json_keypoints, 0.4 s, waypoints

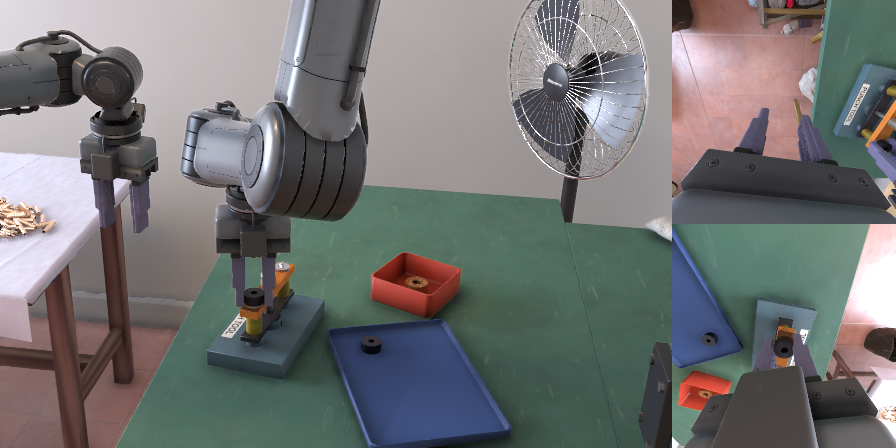R 232 -53 101, 0 0 -100, -38 93 0, 27. L 283 166 154, 0 0 -100, 0 -100 0, 42. Base. Camera -756 -457 702, 87 26 -42, 30 -95 3
{"right": {"points": [232.0, -53.3, 221.1, 240.8, -74.5, 101.1, 223.2, -31.1, 101.2]}, "left": {"points": [283.3, 166.3, 273.9, 283.5, 135.2, 153.9, 283.3, 197.7, 154.0]}, "base": [0.0, 0.0, 0.000]}

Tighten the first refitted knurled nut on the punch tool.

{"right": {"points": [232.9, -53.4, 221.2, 236.3, -71.2, 101.1, 230.0, -34.8, 101.2]}, "left": {"points": [283.5, 166.7, 273.9, 283.9, 135.5, 153.9, 283.6, 198.0, 153.9]}}
